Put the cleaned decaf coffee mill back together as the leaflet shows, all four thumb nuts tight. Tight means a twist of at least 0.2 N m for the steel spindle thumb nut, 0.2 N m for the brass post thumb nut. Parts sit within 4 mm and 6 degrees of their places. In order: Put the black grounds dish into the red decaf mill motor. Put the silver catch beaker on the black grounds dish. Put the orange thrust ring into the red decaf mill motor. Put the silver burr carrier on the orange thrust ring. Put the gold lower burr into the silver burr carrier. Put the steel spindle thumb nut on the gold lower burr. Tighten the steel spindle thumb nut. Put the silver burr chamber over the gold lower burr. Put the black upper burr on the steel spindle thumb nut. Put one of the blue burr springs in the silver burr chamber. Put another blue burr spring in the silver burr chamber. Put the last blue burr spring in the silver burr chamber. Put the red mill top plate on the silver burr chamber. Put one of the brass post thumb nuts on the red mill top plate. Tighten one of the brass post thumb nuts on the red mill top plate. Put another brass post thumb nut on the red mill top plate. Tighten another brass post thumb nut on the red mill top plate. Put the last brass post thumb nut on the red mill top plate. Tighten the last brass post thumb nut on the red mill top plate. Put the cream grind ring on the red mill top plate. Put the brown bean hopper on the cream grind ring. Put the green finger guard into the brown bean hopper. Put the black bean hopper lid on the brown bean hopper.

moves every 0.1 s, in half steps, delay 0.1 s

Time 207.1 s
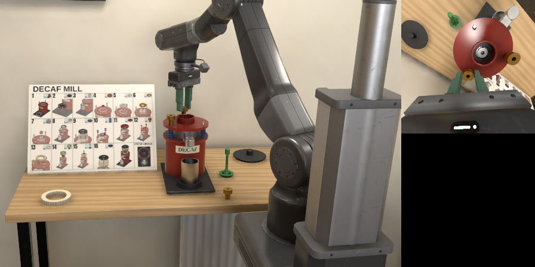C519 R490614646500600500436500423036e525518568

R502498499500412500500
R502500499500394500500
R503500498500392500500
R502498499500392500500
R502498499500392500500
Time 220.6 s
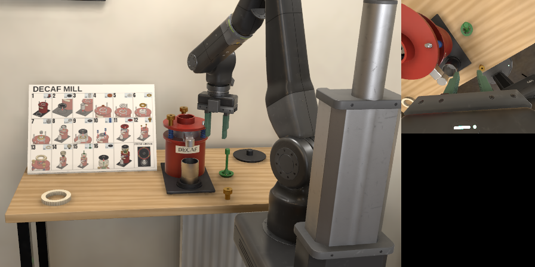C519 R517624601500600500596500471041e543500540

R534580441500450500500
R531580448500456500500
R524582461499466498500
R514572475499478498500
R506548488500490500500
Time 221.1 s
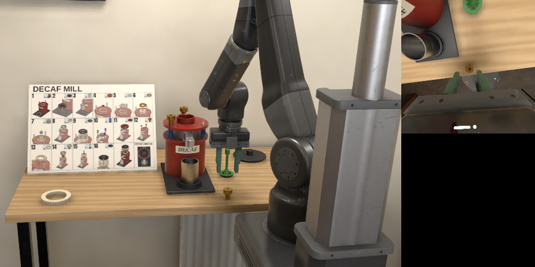C519 R526646587500600500599500513041e535504548

R504524495
hold
hold
hold
hold
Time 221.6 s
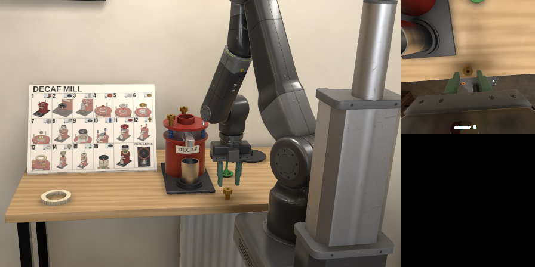C519 R526653585500600500598500517041e531508553

hold
R500500500
R498500501
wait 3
R502510499
R502520499
R502526499
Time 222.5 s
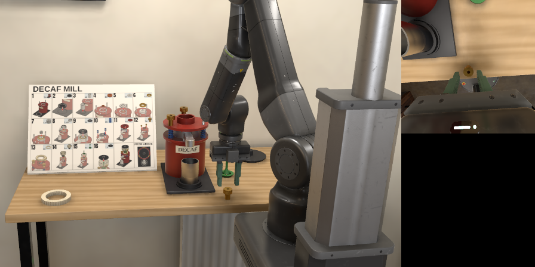C519 R526654586500600500599500517041e530509554

R502524499500500500479
R502518499
R500508500
R502502499
R502500499
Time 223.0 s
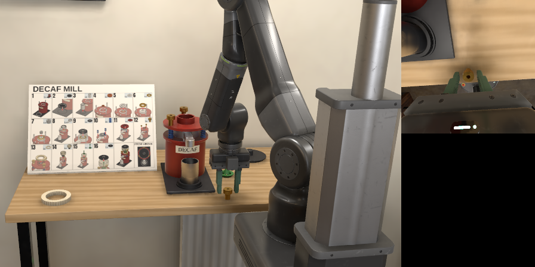C519 R526660586500600500599500517041e527512559

hold
R502500499500500500492
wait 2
R501478502500496500500
R497456507500492500500
R490432520500480500500
R485418533500464500500
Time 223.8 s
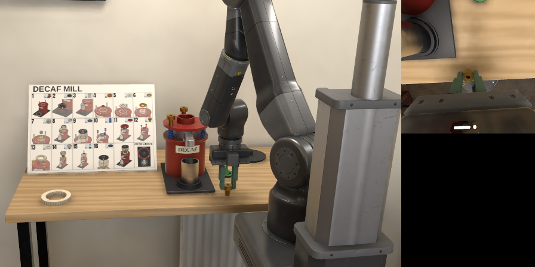C519 R526655587500600500598500520024e530509555

R479412547500452500500
R474416553500446500500
R474420556500444500500
R474420556500444500500
R475420555500444500500
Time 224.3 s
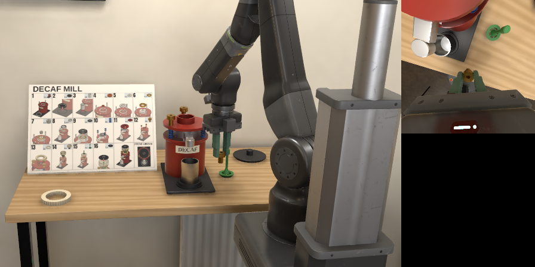C519 R520633599500600500580500560024e539502545

R473418554500444500500
R474420556500444500500
R472422557501442502500
R472432560501440502500
R473448559500440500500
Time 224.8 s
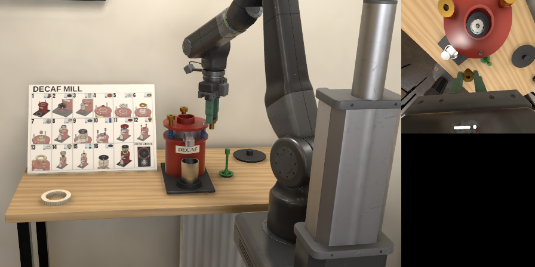C519 R513613613500600499544500590024e542501543

R478482548500450500500
R483510532500466500500
R493522515502482499500
R500520503
R502512499
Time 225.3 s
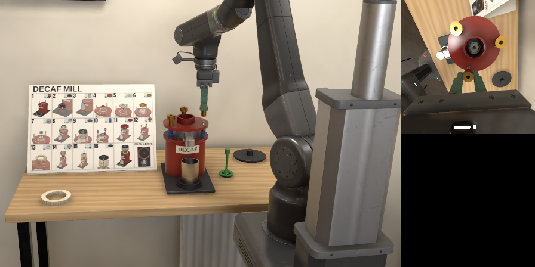C519 R507608626501600499500501600024e537505551

R502504499501500502500
hold
hold
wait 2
R502498496
hold
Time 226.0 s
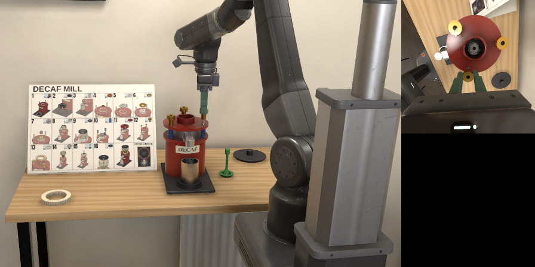C519 R507610626500600500500500600024e537505551

hold
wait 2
R500502497
R500506497
R502508499
R502508499
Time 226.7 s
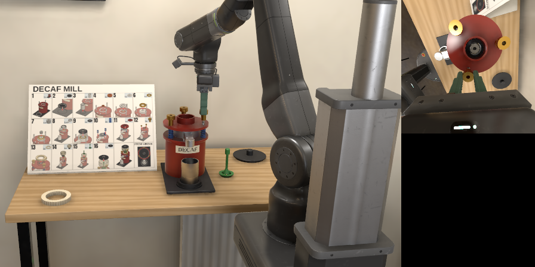C519 R506610625500600500500500600024e537505551

R503508498
R502508496
R500506497
R500508497
R502508496
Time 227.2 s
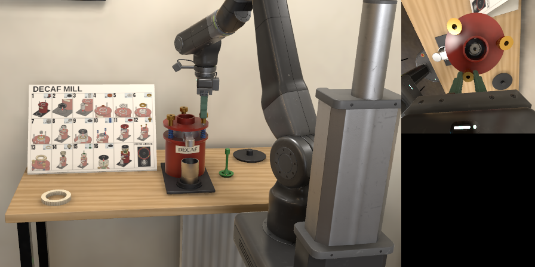C519 R507613625500600500500500600024e536506552

R500498497
hold
R502498496
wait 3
R502498496498542501500
R502498496498586501500
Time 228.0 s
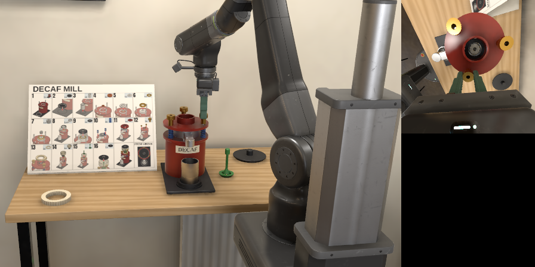C519 R506613626500600500500500600024e536506552

R500498497500604500500
R500498497500604500500
R500498497498604501500
R500498497500604500500
R500498497500604500500
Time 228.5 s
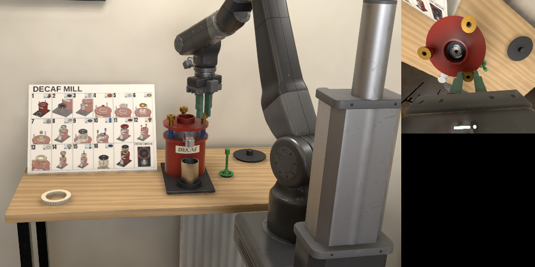C519 R507613626500600500577500563024e536506553

R500498497500604500500
R500498497501604502500
R500498497501604502500
R500498497500604500500
R500498497500604500500
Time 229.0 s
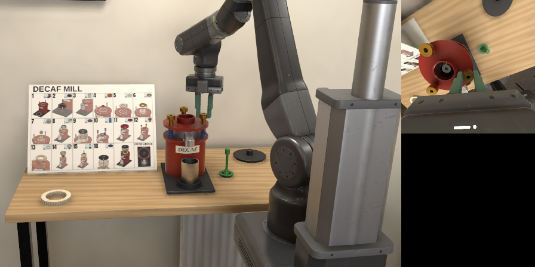C519 R507613626500600500596500472025e536506552

R500498497501604502500
R500498497501604502500
R502498499500604500500
R502498499500602500500
R502498499501602502500
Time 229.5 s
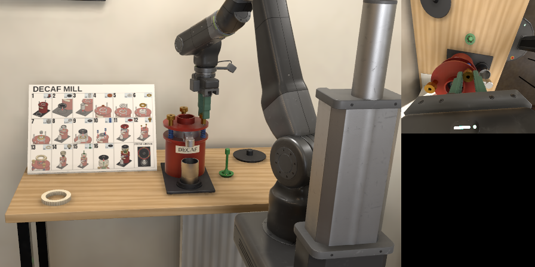C519 R507614626500600500531500405024e536506553

R502498499501604502500
R502498499500604500500
R502498499500596500510
R502498499502558499500
R502498499502510499500
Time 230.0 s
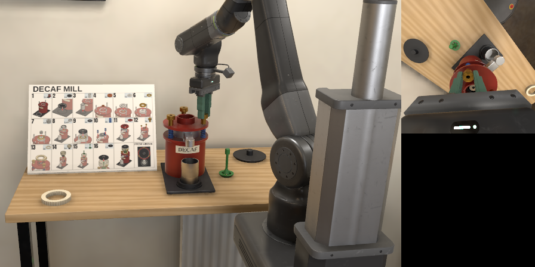C519 R507614625500600500441500419024e536506553

R502498499500454500500
R500498497500412500500
R500500497500394500500
R500498497500390500500
R502498499500390500500
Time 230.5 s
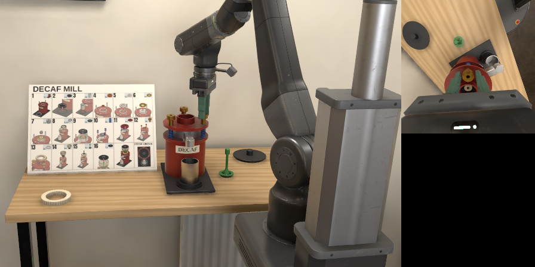C519 R507614626500600500483500402034e536506552

R502498499500390500500
R502500499498390501500
R500500497498392501500
R500498497500392500500
R500498497500390500500
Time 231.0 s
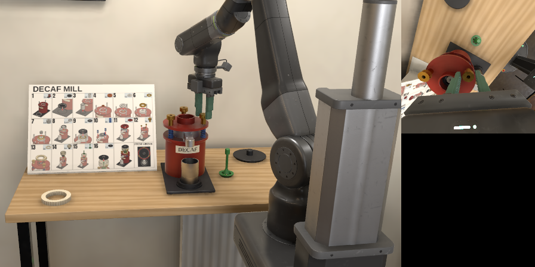C519 R507614626500600500575500434034e536506553

R503498498500390500500
R503498498500392500500
R502498499500392500500
R500498497500390500500
R500498497500390500500
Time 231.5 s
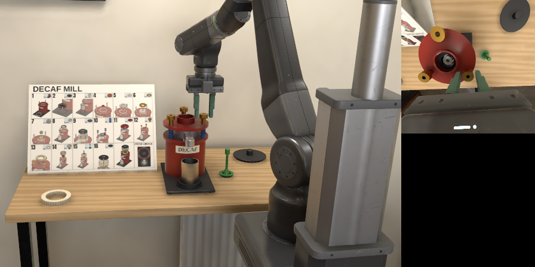C519 R507613626500600500598500520034e536506553

R502498499500392500500
R502498499500392500500
R503498498500390500500
R502498496500390500500
R502500499500392500500
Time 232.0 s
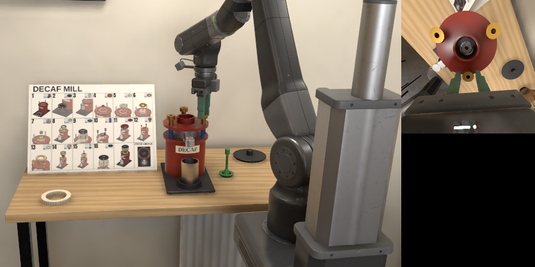C519 R507613626500600500524500597034e536506553

R502500499500392500500
R502498499500390500500
R500498497500390500500
R500498497501390502500
R503498498501392502500
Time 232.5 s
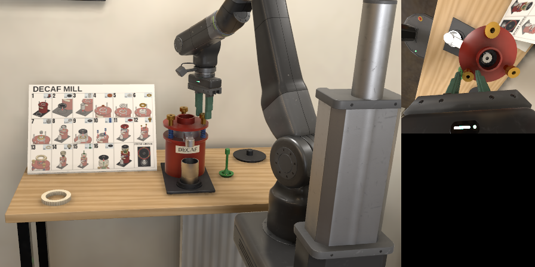C519 R507614626501600500429501571034e536506553

R503498498500392500485
R502498499500390500500
R502498499500398500500
R502498499500432500500
R500500497500470500500
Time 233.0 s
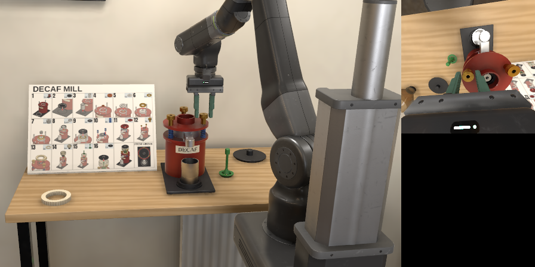C519 R507613626500600500402500478026e536506552

hold
hold
R502500499500546500490
R502500499500592500500
R502500499500608500500
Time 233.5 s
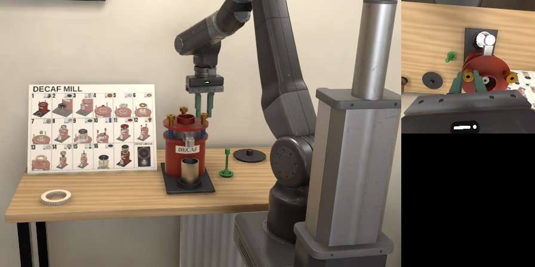C519 R507613626500600500402500478025e536506553

R502500499500610500500
R502500499500610500500
R500500497500610500500
R500500497500610500500
R500500497500610500500
